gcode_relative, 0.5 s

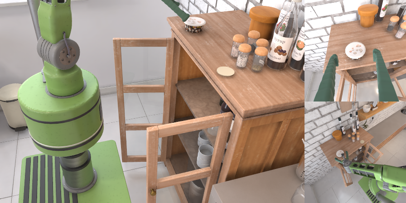R 668 217 1362, 76 -4 -65, -6 -100 0, 140. Camera 136 -1078 1898, 23 75 -62, 96 -28 2

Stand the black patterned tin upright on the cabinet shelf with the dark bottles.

G91 G1 X25.8 Y0.2 Z-20.7 A-0.1 B-0.1 C-0.9 S140.0
